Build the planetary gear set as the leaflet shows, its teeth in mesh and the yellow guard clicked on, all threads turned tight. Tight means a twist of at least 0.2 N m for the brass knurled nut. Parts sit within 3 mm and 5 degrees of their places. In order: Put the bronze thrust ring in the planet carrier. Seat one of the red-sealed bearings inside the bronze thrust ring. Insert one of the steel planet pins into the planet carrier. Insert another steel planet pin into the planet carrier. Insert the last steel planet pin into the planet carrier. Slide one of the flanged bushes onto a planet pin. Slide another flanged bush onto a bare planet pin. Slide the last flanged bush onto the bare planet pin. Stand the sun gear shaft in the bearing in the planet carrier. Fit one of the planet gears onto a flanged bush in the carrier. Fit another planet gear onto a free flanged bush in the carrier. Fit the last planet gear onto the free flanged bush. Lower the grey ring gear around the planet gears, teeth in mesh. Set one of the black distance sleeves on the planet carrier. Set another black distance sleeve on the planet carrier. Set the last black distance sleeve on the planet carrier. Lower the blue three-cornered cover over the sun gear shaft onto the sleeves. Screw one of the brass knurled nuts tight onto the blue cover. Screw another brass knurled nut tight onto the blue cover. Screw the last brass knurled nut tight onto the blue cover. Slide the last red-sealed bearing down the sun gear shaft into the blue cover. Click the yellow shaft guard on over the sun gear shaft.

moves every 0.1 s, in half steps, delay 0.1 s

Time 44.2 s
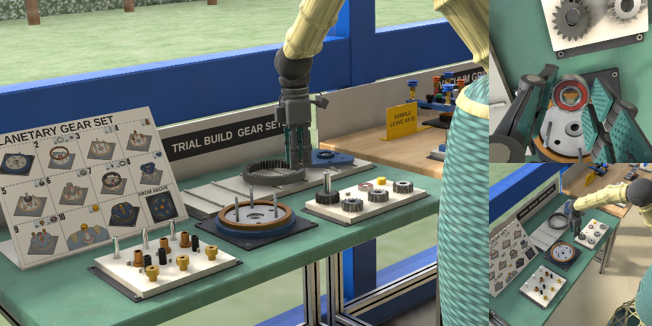C517 R523618657501600500515500401037e567483576

R410520446498502501500e490510514
R424530456e484516520
R439546468499502503500e483520531
R459566478e481526544
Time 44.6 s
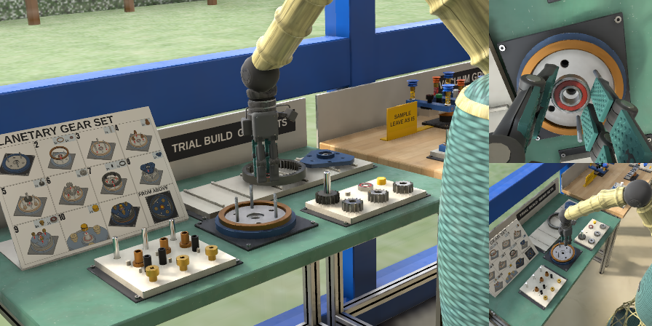C517 R504622646501600500514500401037e563486578

R477580487e472534541
R490566495e473528528
R497542499e484518516
R502516499e494508508
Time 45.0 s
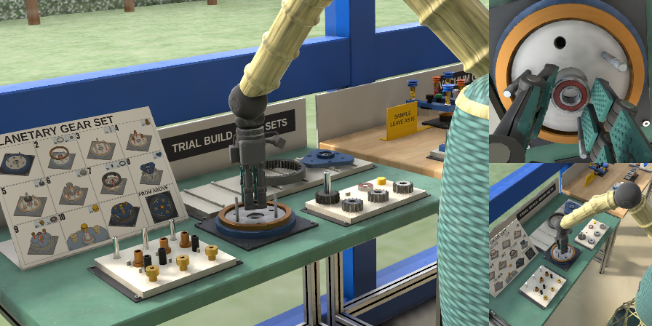C517 R498637643500600499513499401037e557492585

R502504499e499502503
Re500498500
hold
hold
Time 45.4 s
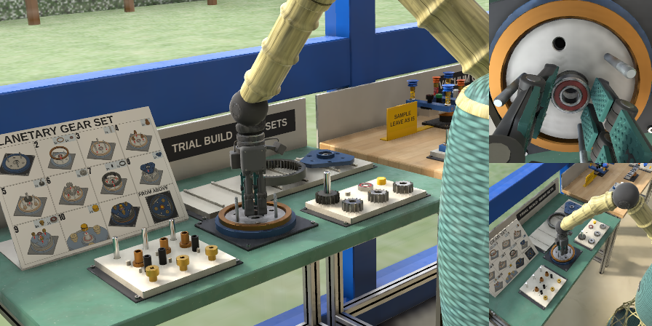C517 R498640643500600499513499401037e557493586

R502504499
R500510500501500497500
R500514500
R499510498
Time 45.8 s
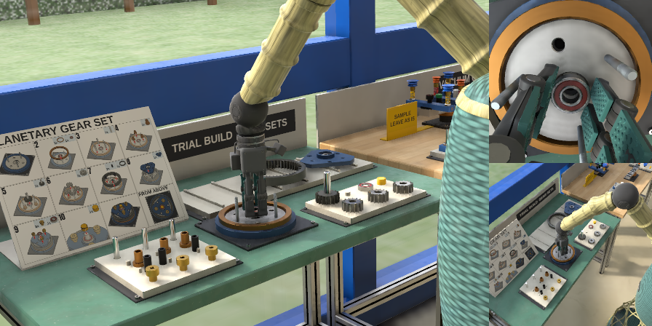C517 R498641643500600500513500401037e556494586

R502504499
R500502500
hold
hold
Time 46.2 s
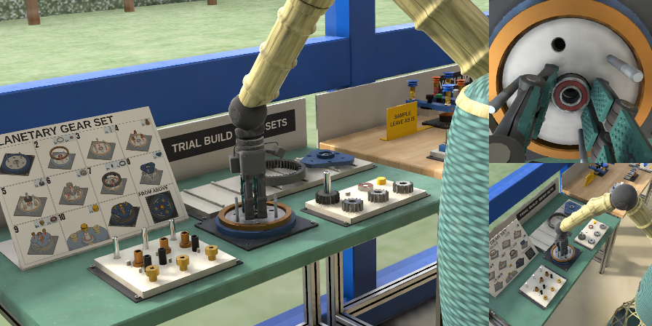C517 R498642643501600500513500401037e555495586

R500502500500500500510
R500502500500500500509
hold
hold
R502496499
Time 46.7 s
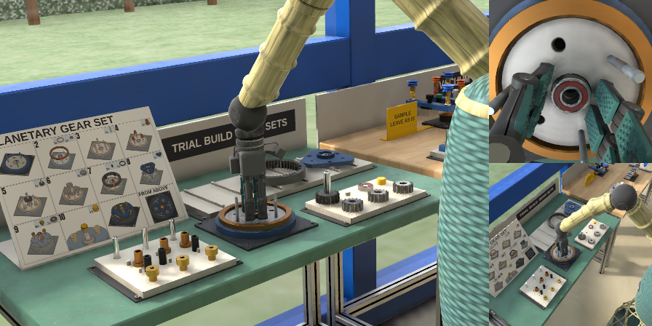C517 R498642643501600500513500401046e555495586

R502490499
R500484500501500502500
R500482500
R502488499500500500475
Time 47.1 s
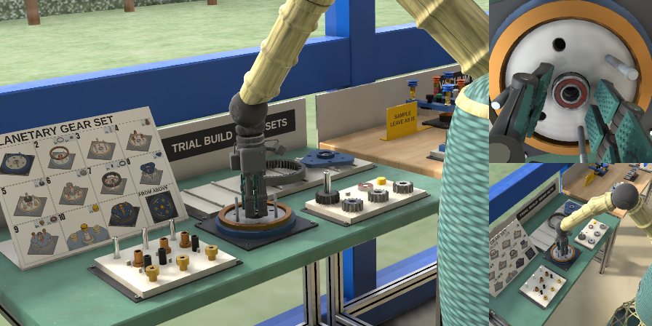C517 R498640643500600500513500401047e556494586

hold
R499504498
R499508498
R500514500
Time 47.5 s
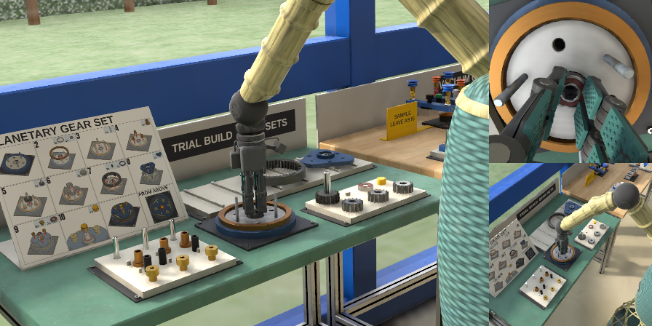C517 R498640642500600500513500401021e556493586

R500520500
R500528500
R500532500
R500534500
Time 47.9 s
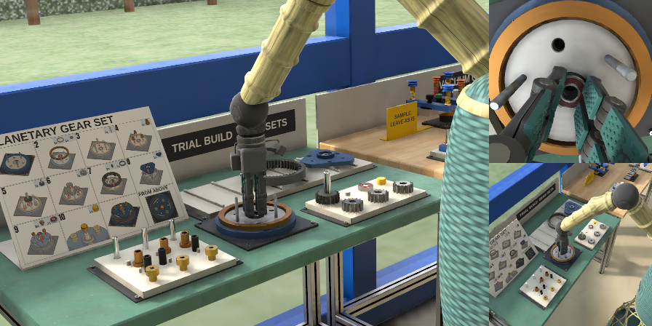C517 R498641642500600500513500401022e556494586

hold
hold
R500518500
R500500500
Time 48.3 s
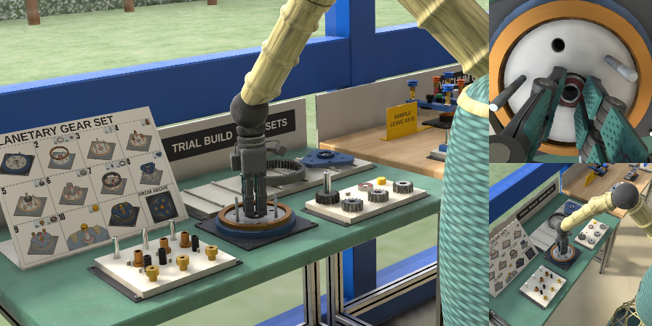C517 R498641643500600500513500401022e556494587

R495466497500502500500
R492428494500504500500
R484410489500510500500
R472420484500514500507e524474471
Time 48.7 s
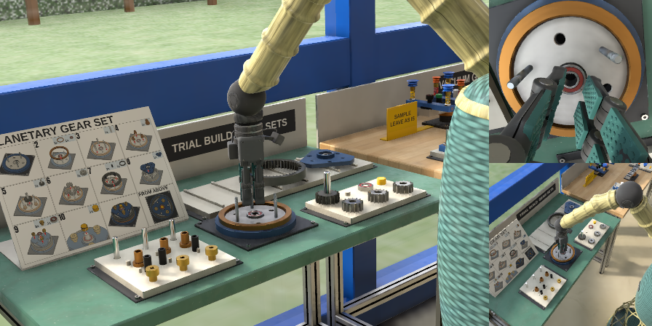C517 R497631642500600500511500401021e559491584

R452452476500522500500e506492479
R435478469500532500500e487506487
R425492460500536500500e478516497
R425498460500536500500e476518504
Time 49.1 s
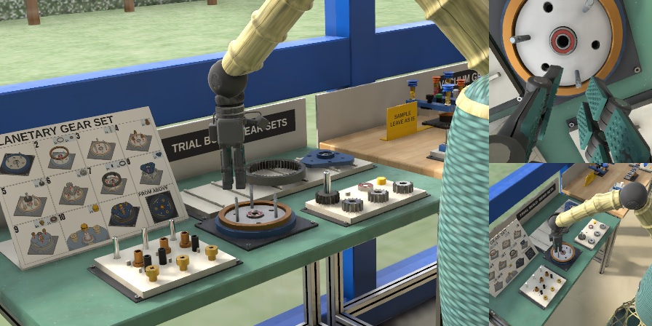C517 R486621636500600500491500400028e560488578

R426502461500536500500e475522506
R424504462498536501500e473524509
R424506462501536502500e473526509
R425510460501538502500e472528510
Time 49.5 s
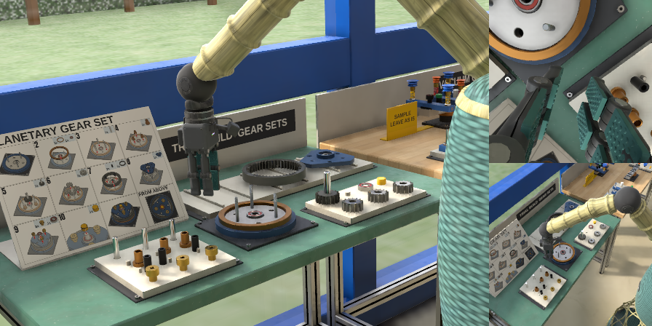C517 R469622628501600500465500406028e554493579

R428514461501536502500e470532512
R434518465498532501500e470534516
R451520474498524501500e478528522
R472520486501514502500e490518527
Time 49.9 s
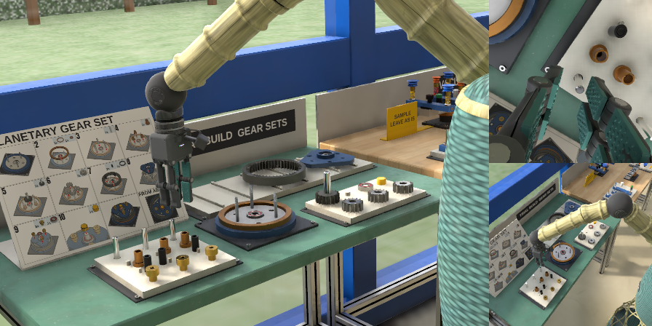C517 R454625620501600500442500418028e548500581

R490512495501506502500e498510520
hold
hold
hold
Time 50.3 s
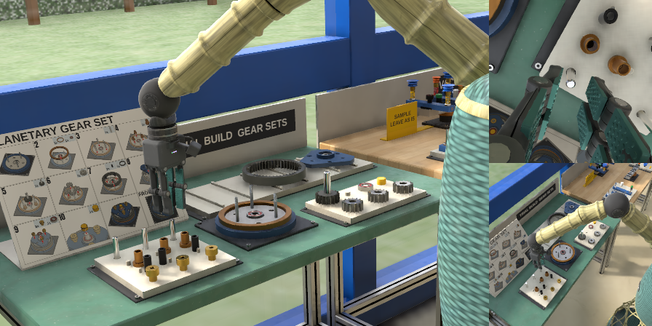C517 R452627618500600500439500421028e546503584

R500508500
R503516501
R502526499
R502532499
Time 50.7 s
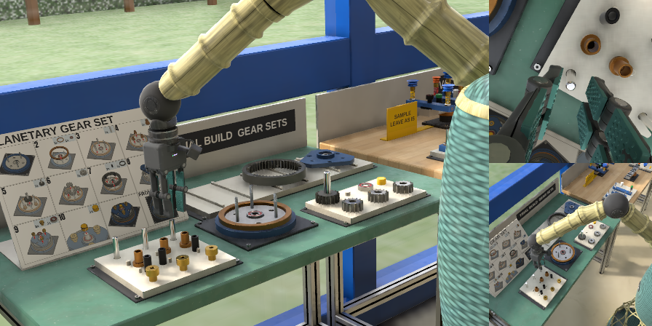C517 R452629618500600500439500421028e546503585

R500534500
R500530500
R502522499e496510512
R502516499e500508519
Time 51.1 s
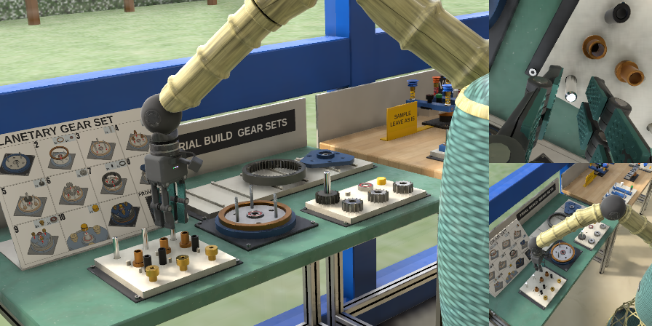C517 R452636618500600500439500421028e543506586

R500510500e503504520
Re504502518
hold
hold
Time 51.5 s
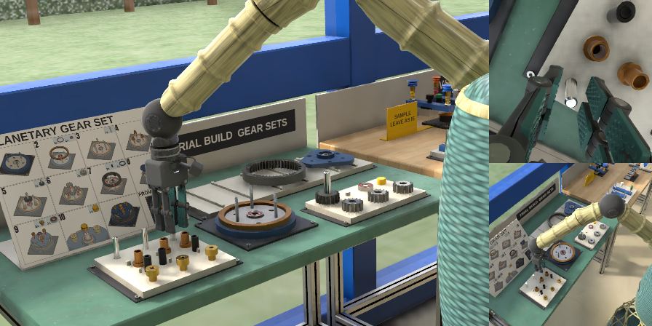C517 R452638618500600500439500421028e544507590

hold
R500500500500500500472
hold
hold
hold
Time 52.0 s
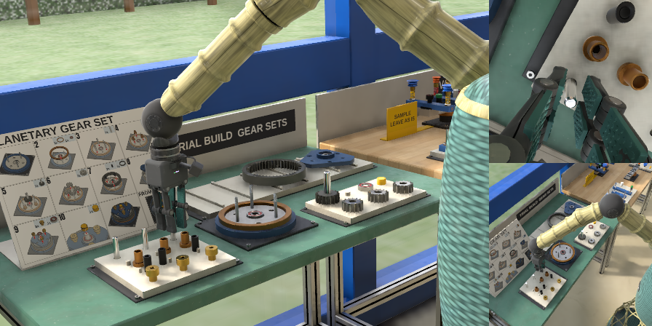C517 R452638618500600500439500421010e544507590

hold
hold
hold
hold
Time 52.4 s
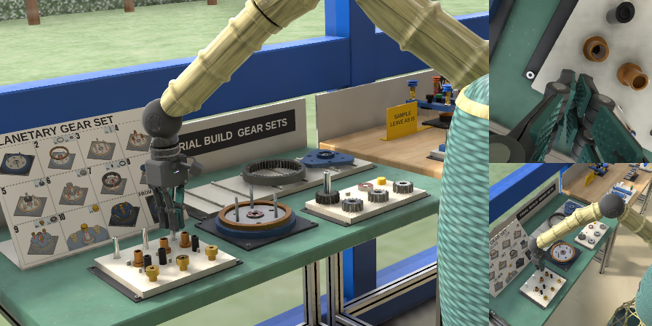C517 R452638618500600500439500421004e544507590

R500488500
R501474502
R503460503
R509454508500502500500
R532460525500506500500
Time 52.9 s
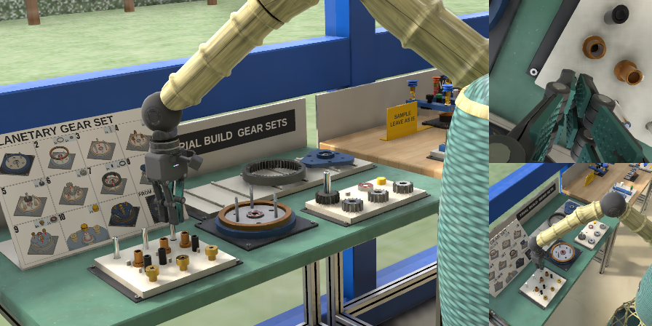C517 R452633619500600500439500421004e546505590

R556468547500510500500
R575476561500512500500
R581482566500514500500
R580490564499514498500
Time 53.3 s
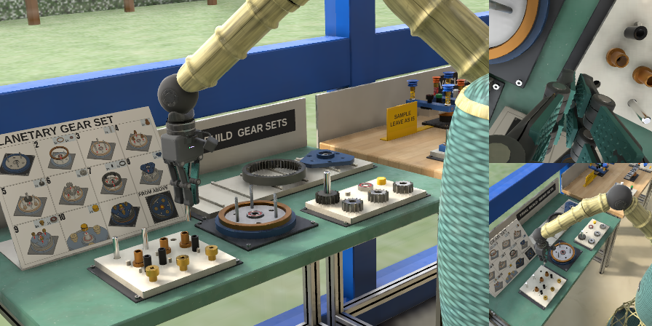C517 R463626628499600500434500425004e554498593

R578496564499514498500
R577510565500514500500
R567520556500512500500
R544524538
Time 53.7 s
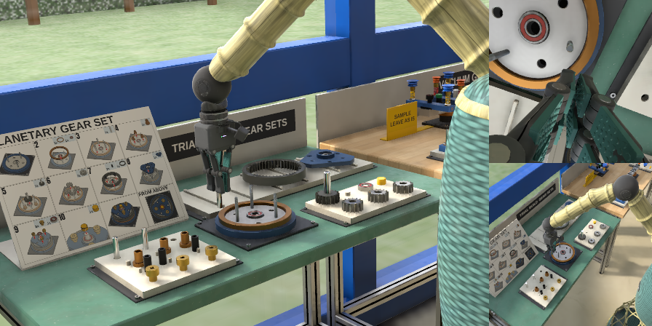C517 R480626642499600499426499432004e564492600

R523524518501504497500
R508514506
R502504499
hold
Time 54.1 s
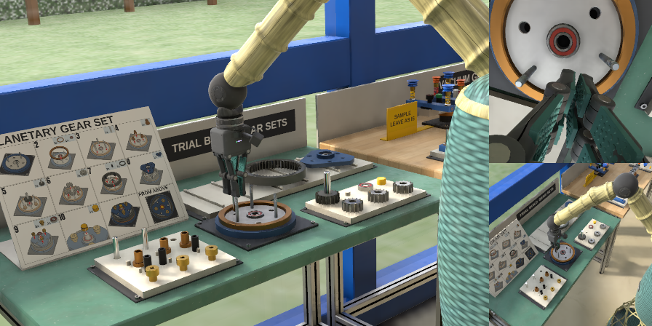C517 R487631647500600500424500435004e565493603

hold
R498504501
R498510501
R500512500
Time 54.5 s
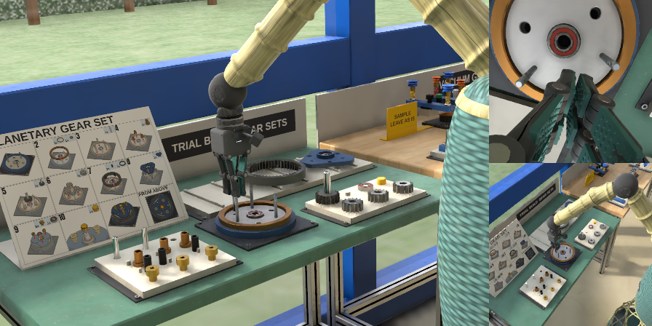C517 R487631648500600500424500435004e565493603

R500512500
R499516498
R500524500
R500524500
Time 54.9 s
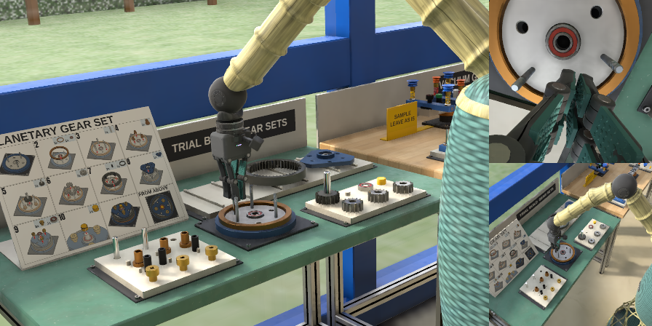C517 R487633647500600500424500435004e564495604

R500514500
R500504500
hold
hold
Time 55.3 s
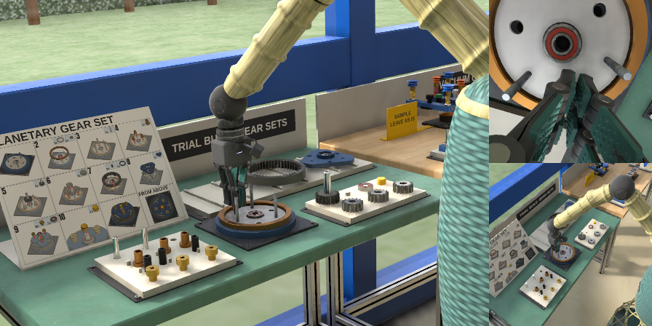C517 R487637647500600500424500435004e562496605

R500500500501500502514
hold
hold
hold
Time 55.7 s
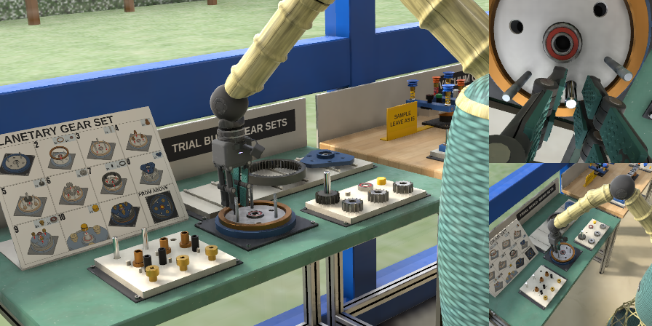C517 R487637648499600500424499435020e563496605

R500492500
R500478500
R494462496
R485450488
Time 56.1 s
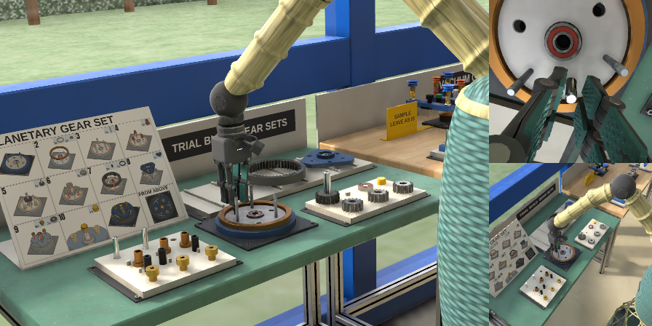C517 R487634648499600500424499435020e564495604

R467452471499500498508
R441462450
R422476437
R416486433
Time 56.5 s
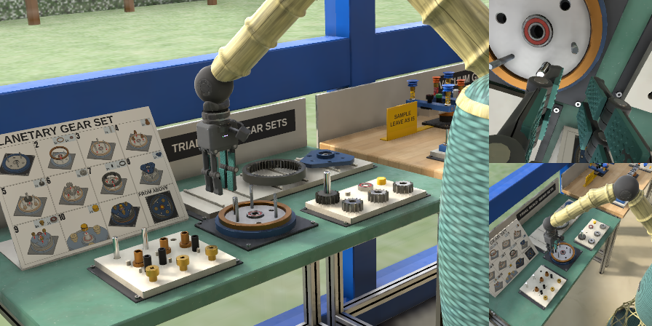C517 R477625640500600500424500435028e563493598

R416490431
R416492431
R416496431
R416500431e457532472
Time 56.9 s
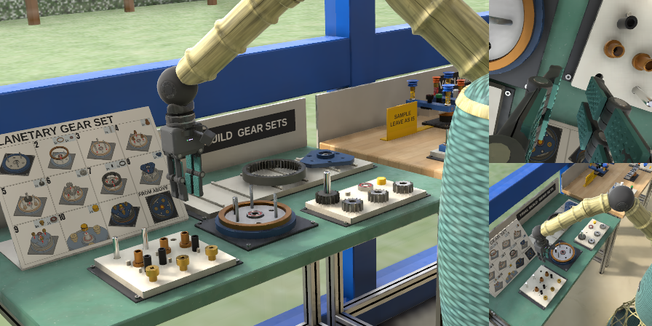C517 R459623625501600500424500435028e553497588

R418506431e464536493
R423512435e466540511
R437516449e472538518
R463520472e480526511
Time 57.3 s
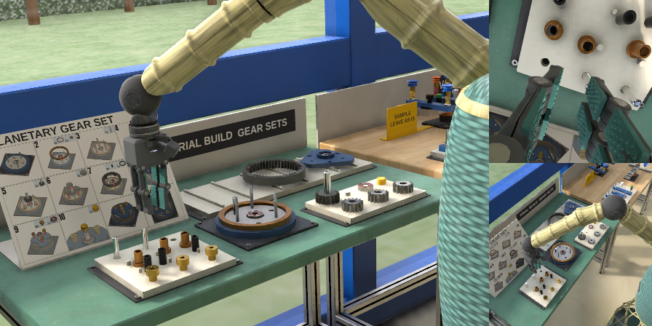C517 R442624610501600500424500435028e544506585

R485518486e488516502
hold
hold
hold
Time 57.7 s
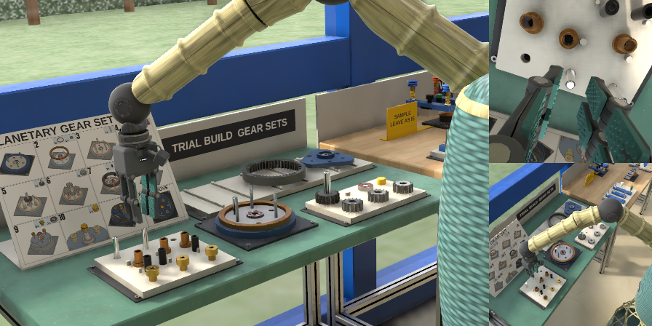C517 R438627608500600500424500435028e540510586

R500500500
R500500500
R500506500
R500516500
R500526500
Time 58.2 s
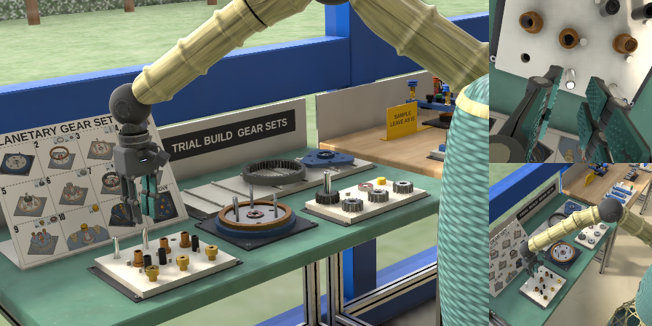C517 R438628608500600500424500435028e540510586

R501532502
R502534499e494516519
R500532500e497516530
R500524500e499512523
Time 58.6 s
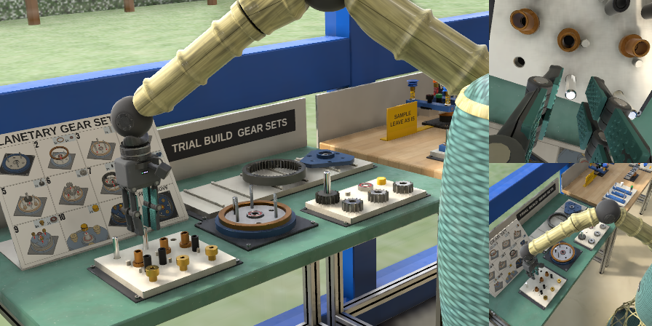C517 R438635608500600500424500435028e539513588

R501514502
R501506497
R499502498
R500502500500500500472
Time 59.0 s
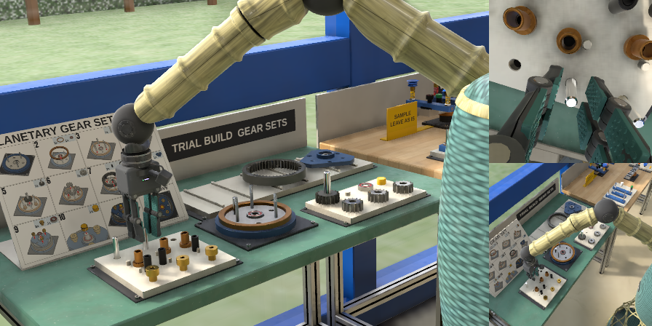C517 R438638608500600500424500435028e538515591

hold
hold
hold
hold
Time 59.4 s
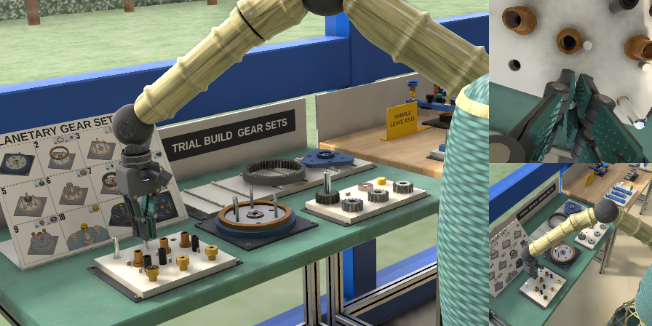C517 R438638608500600500424500435005e538515591

hold
R500488500
R500474500
R503458501
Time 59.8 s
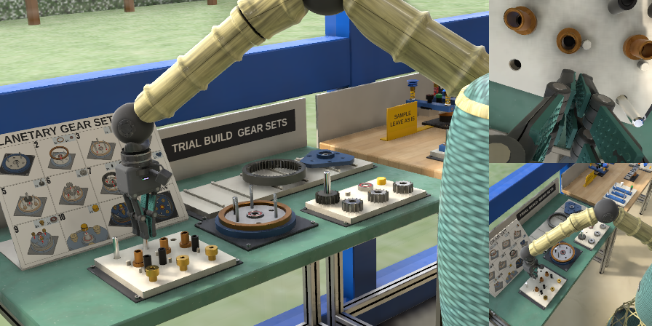C517 R438637608500600499424500435004e538515591

R509452503501498502500
R536454513501492502500
R567462524500488500500
R589470532499486498500
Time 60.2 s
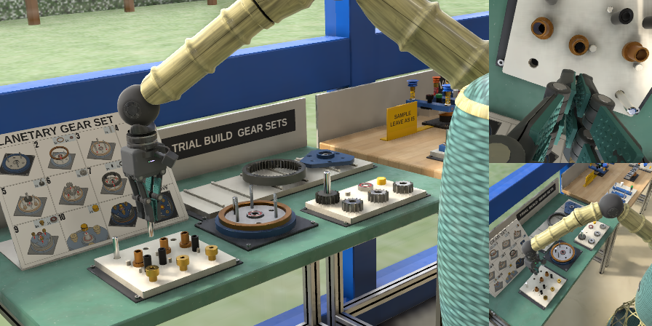C517 R444627610499600500426499432004e544508591

R596478533499484498500
R598482535499482498500
R601486536499482498500e577454540
R602488540499484498500e577460542
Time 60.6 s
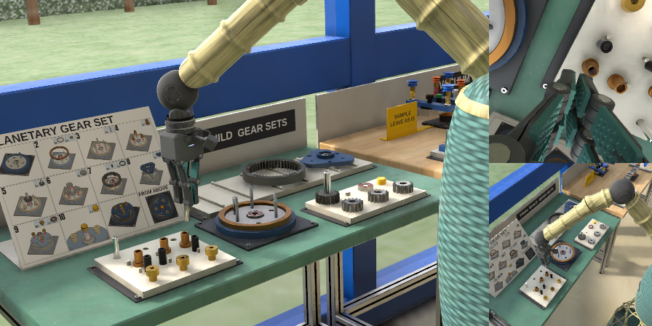C517 R464623617499600500435499424004e558496597

R602492540501484497500e576464538
R601496538501482497500e575468536
R598504535500482500500
R589522532500486500500
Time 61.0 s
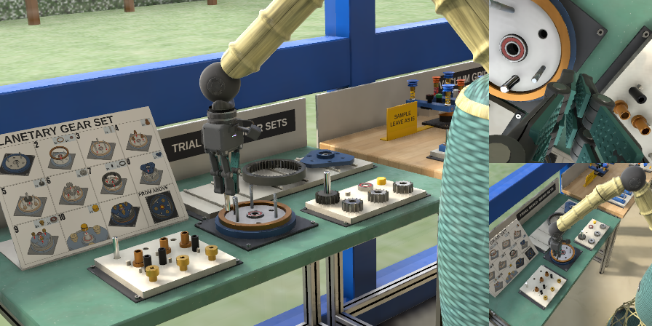C517 R486622626499600500446500416004e575488606

R572540527499488498500
R543542515
R519530506501496497500
R507516502502498499500
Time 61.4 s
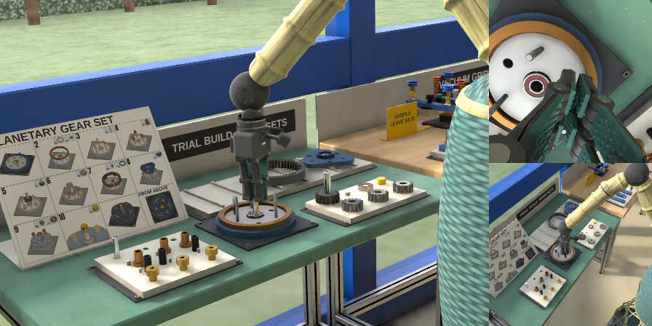C517 R499629631500600499452499412004e583487613

hold
hold
hold
R499504498
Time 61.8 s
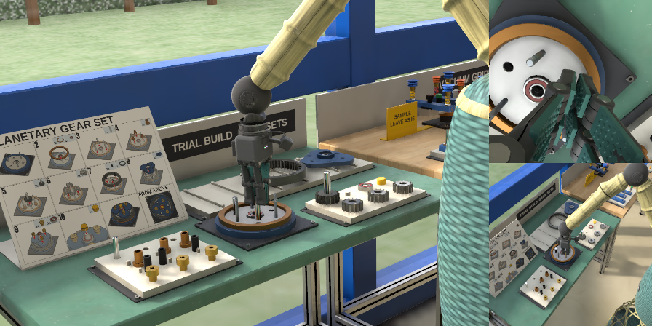C517 R500631631500600500452500412004e583487613

R499508498
R499512498
R500512500
R500516500
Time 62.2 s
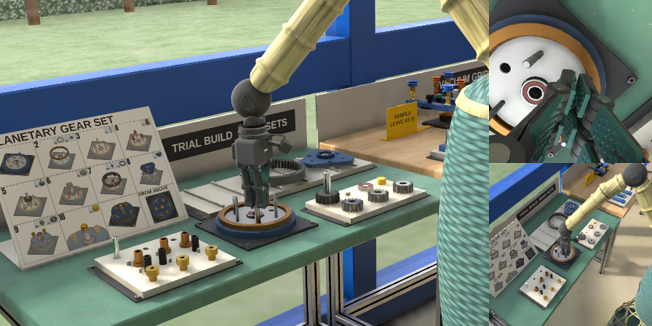C517 R500633630500600500452500412004e582488613

R498522501
R498522501
R498516501
hold
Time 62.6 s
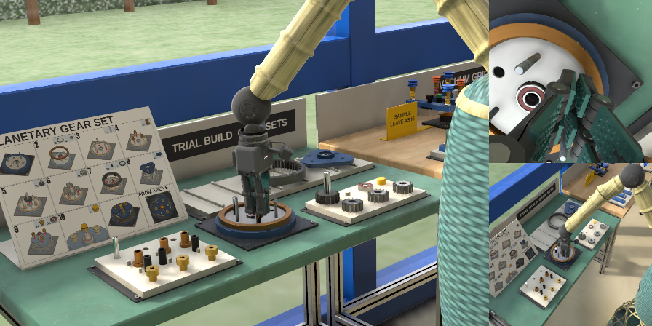C517 R500637630500600500452500412004e579490614

hold
hold
R498500501500500500514
hold
hold
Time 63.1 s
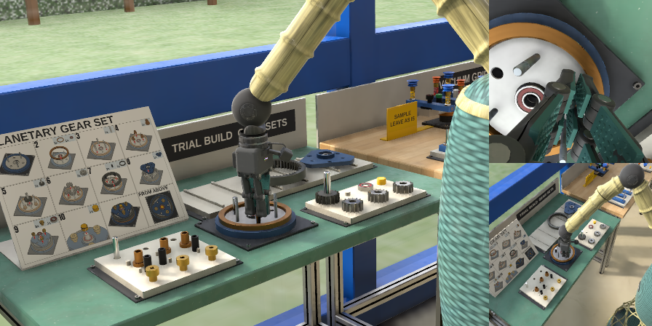C517 R500637631500600500452500412011e579490614

hold
R502492499
R502480499
R495460497
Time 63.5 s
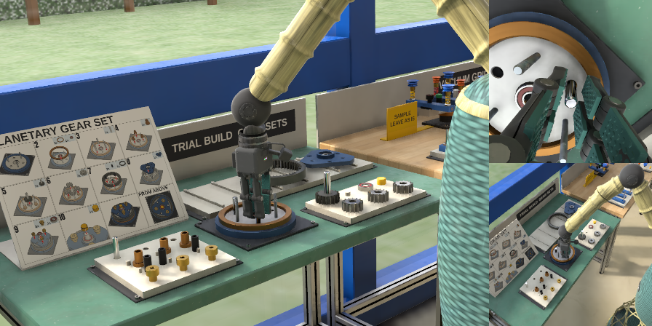C517 R500637631500600500452500412020e579490614

R485440492
R465434484500500500508
R437446470e487496479
R415464461e461510477
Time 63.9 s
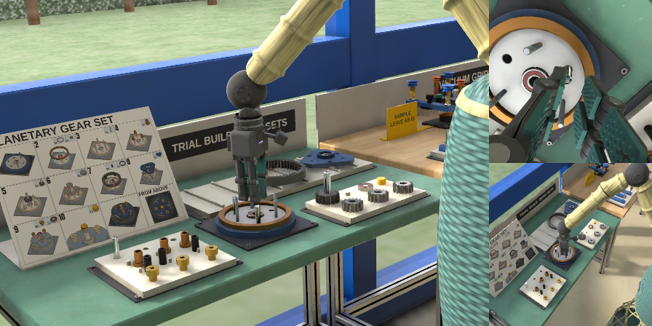C517 R496626629500600500452500412022e582486611

R404482458e443520475
R404494458e435528475
R403496456e434532473
R401500457e434536472
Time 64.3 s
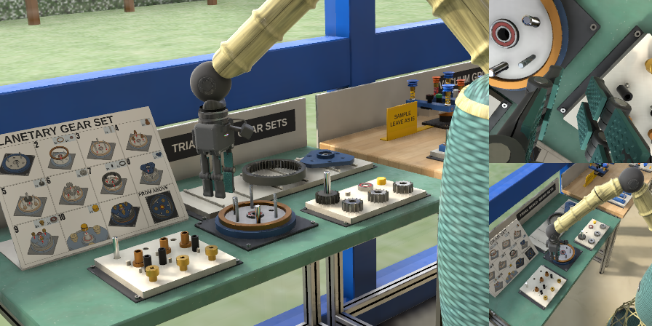C517 R477620620501600500452500412028e571490605

R403502456e434538473
R403504456e434542473
R404504458e436546473
R403508456e433552470
